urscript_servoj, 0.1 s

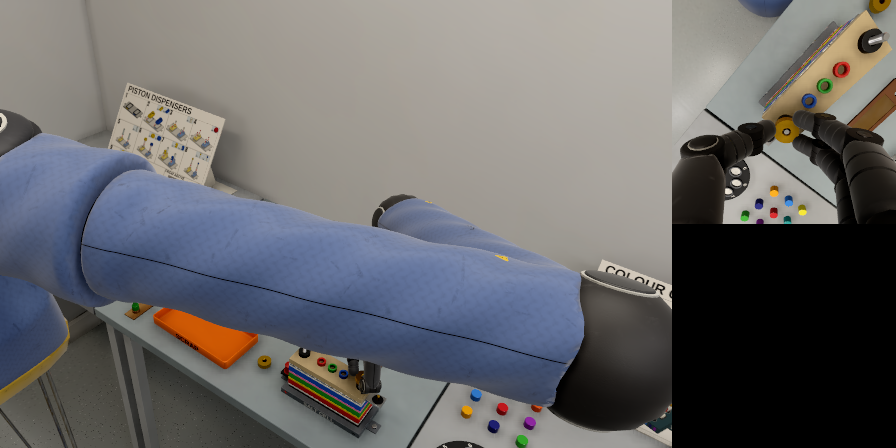R joints 91 76 -115 125 -67 -14 96, 519 -464 132, 4 3 -100, 77 64 5, 18, tips 0 -21 176, 15 19 178, -15 21 178. Torso joints 903. Base. Camera -131 -750 948, 72 41 -56, 54 -84 7
servoj([1.5861, 1.3205, -2.0126, 2.1743, -1.1622, -0.2513, 1.6736])
rq_move(225)
set_thumb([0.000, -0.021, 0.176])
set_index([0.015, 0.019, 0.178])
set_middle([-0.015, 0.021, 0.178])
set_torso([0.903])
set_base([0.000, 0.000, 0.0000])

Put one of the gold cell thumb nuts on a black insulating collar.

servoj([1.5760, 1.3125, -2.0004, 2.1840, -1.1763, -0.2728, 2.0858])
rq_move(249)
set_thumb([0.000, -0.010, 0.172])
set_index([0.015, 0.012, 0.175])
set_middle([-0.015, 0.011, 0.175])
set_base([0.000, 0.000, -0.0006])
